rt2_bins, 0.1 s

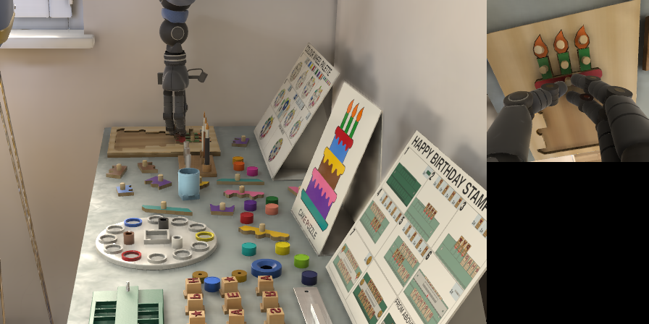R 580 270 44, 4 -3 -100, -35 -93 2, 1, tips 0 -12 176, 15 14 178, -15 8 177. Camera 292 -1867 648, 21 93 -31, 98 -21 2

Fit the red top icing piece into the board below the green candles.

0 128 128 127 128 128 128 255 128 128 128 128 128 128 128 128 128
